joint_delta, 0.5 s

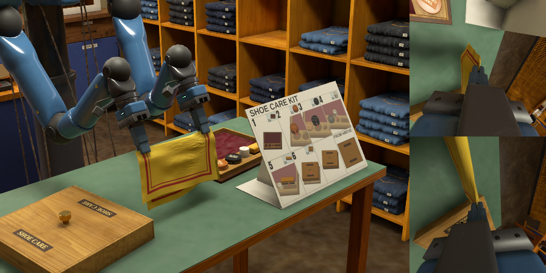R joints -19 27 111 -10 -110 -76, 603 -78 205, 48 -1 -88, 88 -1 48, 3. L joints -12 25 113 -6 -110 98, 604 130 206, 48 0 -88, 88 -1 48, 3. Torso joints 657. Base. Camera 1750 -800 767, -72 59 -37, 64 77 -3

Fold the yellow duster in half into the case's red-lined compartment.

R500497500500503500503 L500497500500503500502 T536 B500500500
